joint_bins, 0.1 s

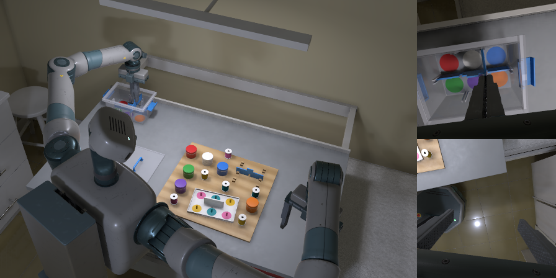R joints 25 113 1 120 -58 101 -151, 334 -502 363, 0 0 -100, 0 -100 0, 128. L joints 98 58 -108 70 -82 81 30, 659 560 94, 0 0 -100, 34 -94 0, 3. Torso joints 679. Base. Camera -430 -724 1431, 57 44 -69, 64 -77 4

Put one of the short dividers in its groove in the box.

128 128 128 128 128 128 128 255 126 128 128 128 128 126 128 0 128 128 128 128
